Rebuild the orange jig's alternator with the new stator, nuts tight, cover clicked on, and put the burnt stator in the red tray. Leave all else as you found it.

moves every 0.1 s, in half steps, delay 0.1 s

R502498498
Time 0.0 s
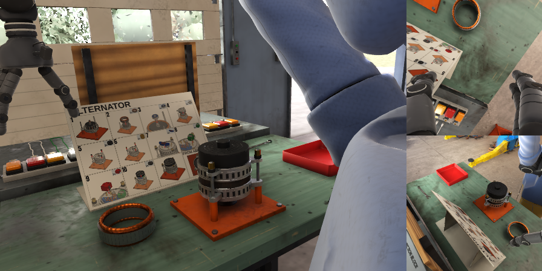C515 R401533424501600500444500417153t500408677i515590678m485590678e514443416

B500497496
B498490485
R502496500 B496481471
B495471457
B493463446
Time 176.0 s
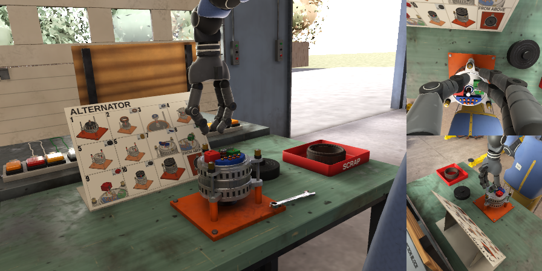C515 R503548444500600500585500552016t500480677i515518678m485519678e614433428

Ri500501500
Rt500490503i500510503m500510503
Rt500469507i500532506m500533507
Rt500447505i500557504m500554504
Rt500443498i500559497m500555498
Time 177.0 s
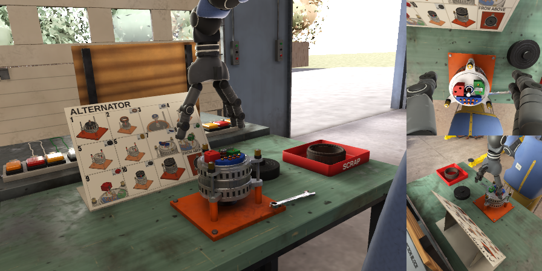C515 R502548444500600500585500552153t500409677i515590679m485589679e614433428

R514500502500520500500t500512500i500489500m500489500
R527502505500540500500t500512500i500489500m500489500
R544504511500562500500t500511500i500489500m500489500e542512531
R557506513500578500500t500507500i500489500m500489500e553516536
R565512511500584500500t500506500i500489500m500489500e558522545
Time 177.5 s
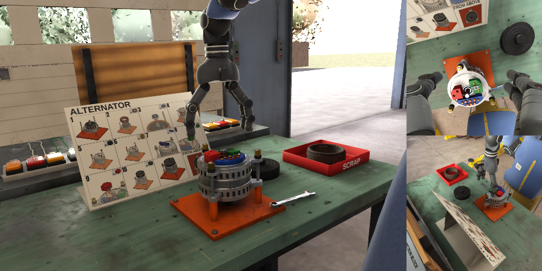C515 R508549446500600500596500526134t500421677i515578679m485577679e620435432

R568526507500586500500t500506500i500489500m500489500e561528550
R573550498500580498500t500506500i500489500m500489500e560536555
R577570485500570498500t500507500i500489500m500489500e558542557
R573580473500554498500t500508500i500489500m500489500e550542552
R567584464500538498500t500509500i500489500m500489500e538538546
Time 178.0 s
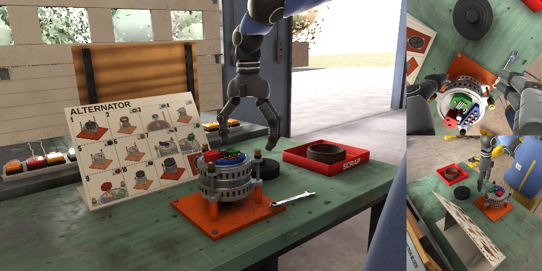C515 R528560447499600500588501453107t500431677i515561678m485560678e637443446

R567588452500532500500t500509500i500489499m500489498e536538543
R570584445500532500500t500509500i500489494m500488493e535536539
R571570441498532498500t500509499i500488488m500488487e534532531
R564554445498528498500t500509499i500487483m500488484e530526523
R546538458500522500500t500510497i500489488m500489489e521518517
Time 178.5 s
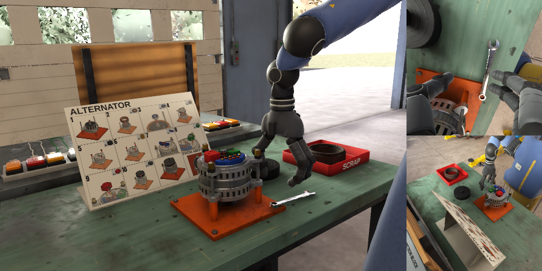C515 R548584433500600500566500425071t500446677i515540670m485539669e646452456

R528526473500516500500t500512490i500489493m500490494e510514512
R512512486t500512485i500490498m500490498
R503504493498502498500t500512485i500494499m500494499
Rt500510491i500495500m500495500
Rt500508496i500497500
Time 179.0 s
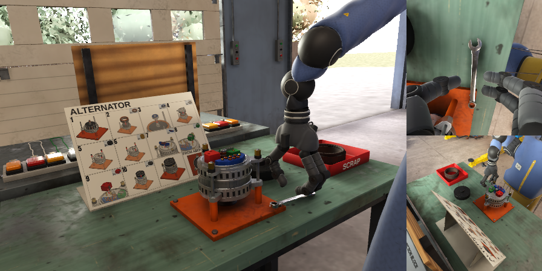C515 R554589428500600500558500419041t500463662i515526660m485526660e649454458

R500496498t500506499
Rt500505500
Rt500505501
R500502498t500504499i500499499m500498499
R500520500494500501500t500502500i500499500m500500499
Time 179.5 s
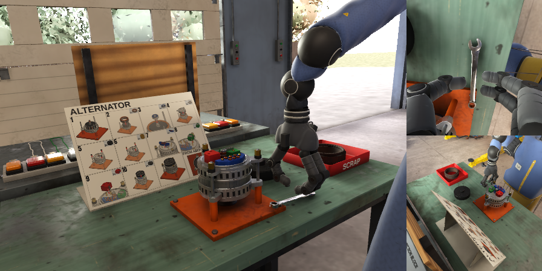C515 R554589428500600500558500419027t500474659i515523660m485523660e649454458

R500536502487500504500t500501499i500498499m500498499
R503540504485500509500t500500501i500500501m500501501
R502532502488500512500m500501501e545548535
R501522496493500509500e532532521
R499514496
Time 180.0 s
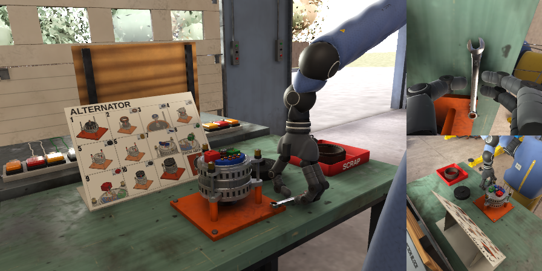C515 R554598429494599490559495419025t500475659i515523660m485523660e654464466

R497506496500500502500
Ri500501500
hold
Ri500501501
R500500500t500505500i500496501m500495500
hold
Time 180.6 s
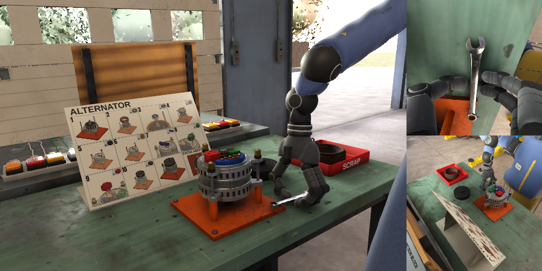C515 R554599428493599489559496419025t500475658i515523659m485523660e656466467

Rm500495500
Rt500503500i500496501m500495500
Rt500503500i500496501m500495500
Rt500503500i500496501m500495500
Rt500503500i500496501m500499500
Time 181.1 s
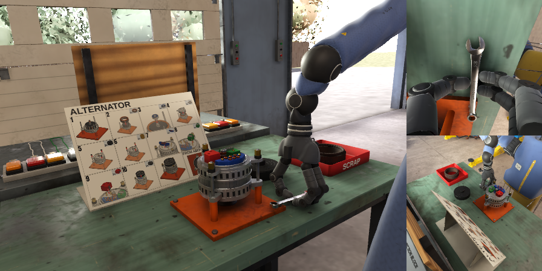C515 R554599428493599489559496419013t500481659i515517659m485516660e656466468

Rt500499500i500501501
Rt500506496i500496498m500494496
Rt500512492i500491495m500488493
R498496498502500498500t500516490i500487494m500485492
R497478496508500486500i500488494
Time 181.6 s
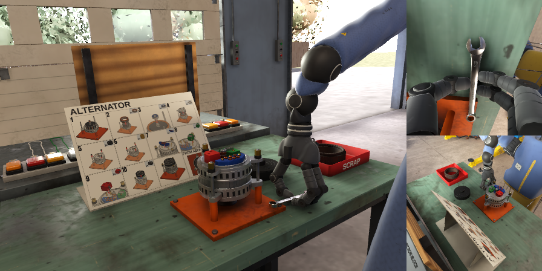C515 R554599429493599489559496419009t500483657i515515659m485514659e656466468

R495462495513500480500t500515491i500487494m500486493
R495470493509500484500
hold
hold
hold
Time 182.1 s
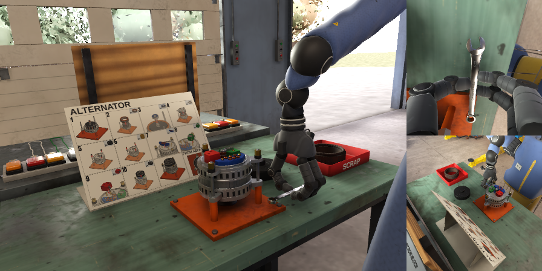C515 R554594428503600496558495419008t500484657i515514659m485513659e646458462

R499476494500494500500
R500454490500486500500e519478479
R503444479500462500500e519466466
R504446467500438498500e512464461
R502444463502422498500e507464460
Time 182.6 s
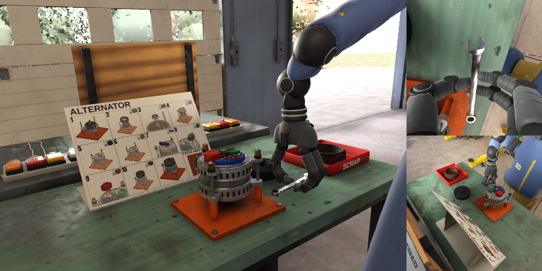C515 R554588428503600496565494424008t500484657i515514659m485513659e649454457

R496442464502416500500e507464458
R489442469500416500500e503464459
R483442472500416498500e499466460
R479442473500418498500e497468460
R475444474500416498500e497468458
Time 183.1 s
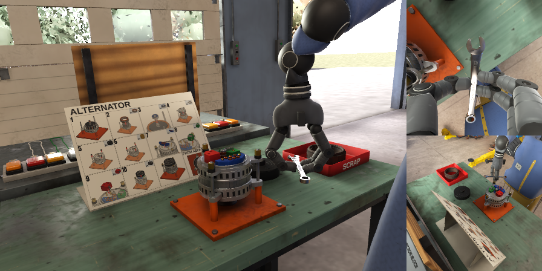C515 R553572419506600500600495495008t500484657i515514659m485513659e649443445

R473446474500418500500e497470460
R473450474500422500500e498474462
R480464479500436500500e498482474
R485478486500456500500e499490484
R493490493500476500500
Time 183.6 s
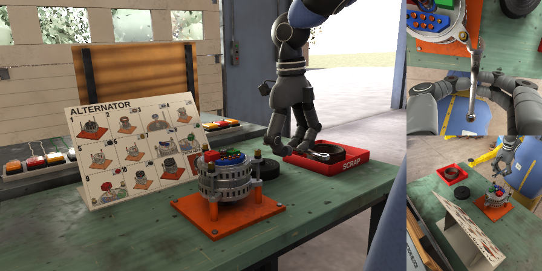C515 R547559413504600504578494562008t500484657i515514659m485513659e647435434

hold
hold
hold
R504506499500494500500
R511514502500488500500
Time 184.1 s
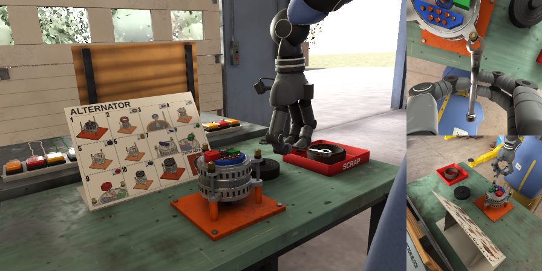C515 R546558412504600504571494570008t500484657i515514659m485513659e647435433

R509516503500490500500
R502516500
R497520496500502500500t500515492i500487492
R495522495
R493514497500502500500
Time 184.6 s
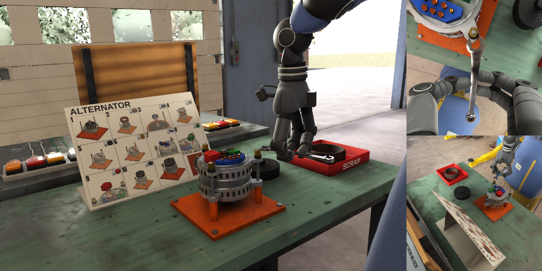C515 R547563413504600504567494574008t500484657i515514659m485513659e647436436

R492504499
R497498505500496500500
R504498510500492500500
R508498513500484500500e516500497
R508498513500476500500
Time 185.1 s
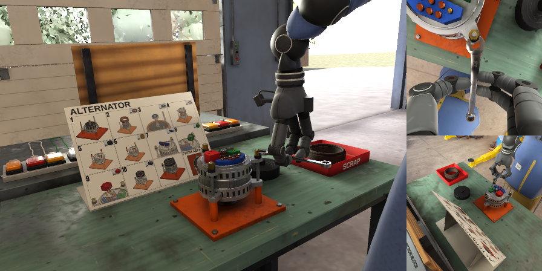C515 R547565414504600504566495575008t500484657i515514658m485513659e645437438

R508496513502472500500
R507498515502474500500
R502498510502482500500
R497496505500492500500
hold
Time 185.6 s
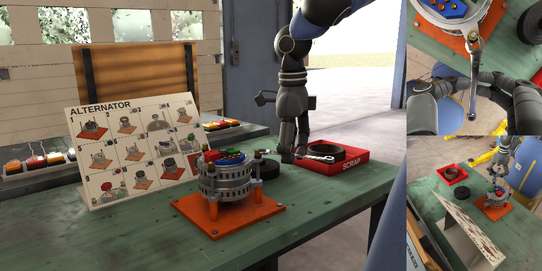C515 R549566418503600505548494587008t500484657i515514658m485513660e649437437

R498498498
hold
hold
R494496499500498500500
R492496499500496500500
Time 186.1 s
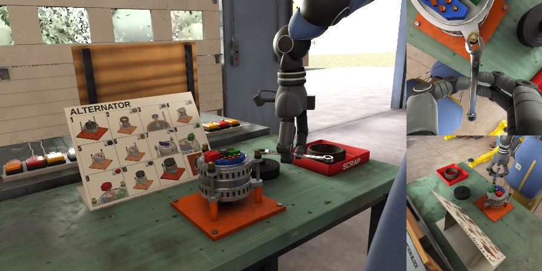C515 R548565419503600505547494588008t500484657i515514658m485513660e648437437

R494498499500496500500
R495498497502496500500
R493498497
R492498499
R492498501
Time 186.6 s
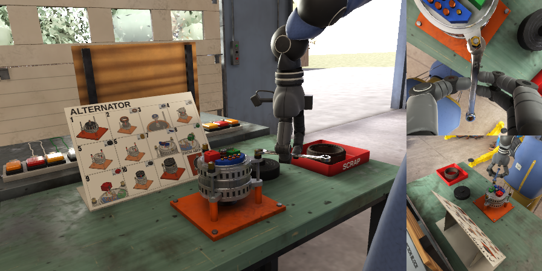C515 R547565419503600505544494589008t500484657i515514658m485513660e647437437

hold
hold
hold
R497498494500504500500
R496498490500510500500
R494496489500516500500
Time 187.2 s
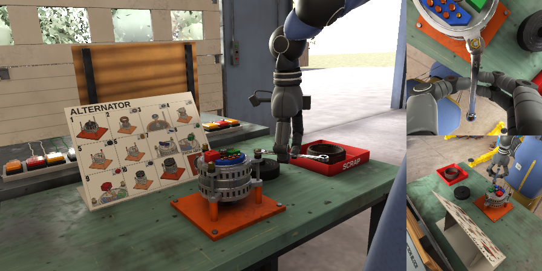C515 R546565419503600505544494589008t500484657i515514658m485513660e646437437

R494496487500518500500e494498499
R493498485500518500500e493498497
R491498483500518500500e492500499
R491498483500520500500
R491496483500520500500
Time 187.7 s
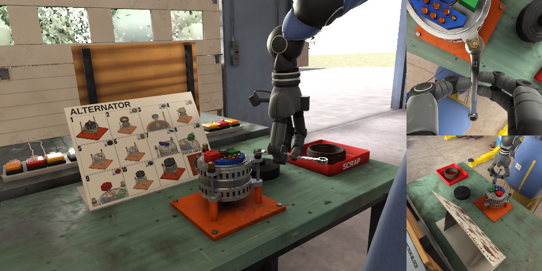C515 R545565418503600505557494582007t500485657i515514658m485515660e644437437

R489498486500518500500
R489498486500518500500t500513493m500483491
R489498486500518500500
R489498486500518500500
R487498486502520500500
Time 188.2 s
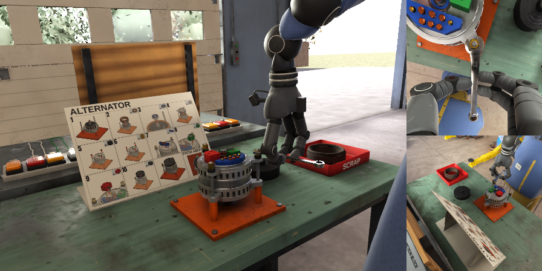C515 R543565415504600504570495571008t500485657i515515658m485515660e642437438

R487496486502520498500e485496496
R487496486500518498500e485498496
R485498486500518500500e488500502
R486498488500520500500e489502504
R486496488500520500500
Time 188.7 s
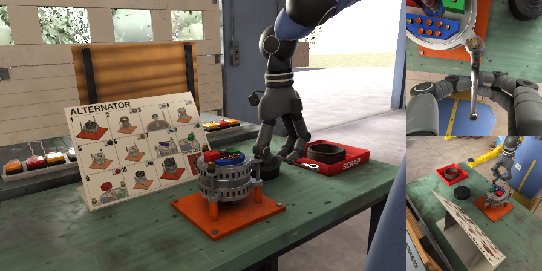C515 R541565413505600503582494557008t500485657i515515658m485515660e638437438

R502498500500492500500
hold
R502498500502494500500
hold
hold
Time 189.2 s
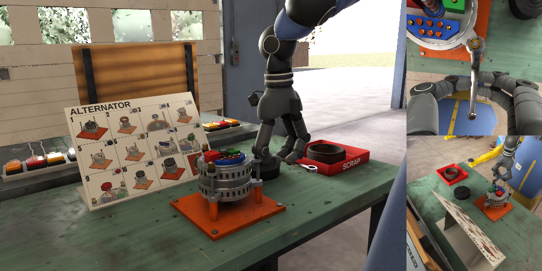C515 R541565413505600503582495557008t500485658i515514658m485514660e638437438

hold
R502498498500496500500
R504496499500490500500
R506496499502488500500
R508496497
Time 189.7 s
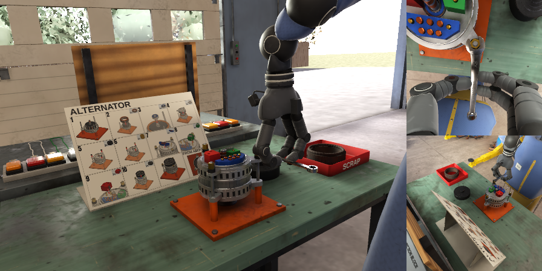C515 R541565413504600503580495560008t500484658i515514658m485514660e639437438

R509498492
R509498490
R507498493
hold
R499498496
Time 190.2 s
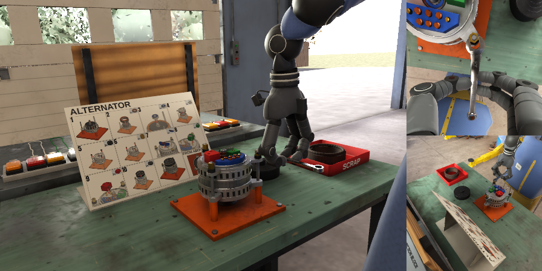C515 R543565412504600504578494562008t500484658i515514658m485514660e641437437

hold
hold
R501498494498500500500
R505498491
R509498490
R509496490
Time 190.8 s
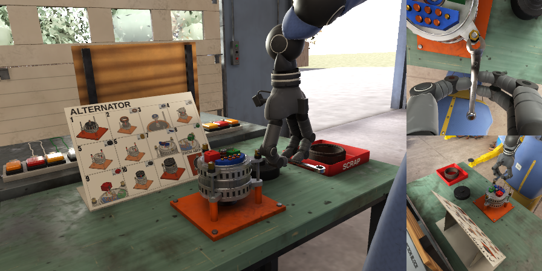C515 R544565411504600503578495562008t500484658i515514658m485513660e642437438

R507492491
R505488491500500498500e510494490
R501476494
R493464493
R477466486500506500500
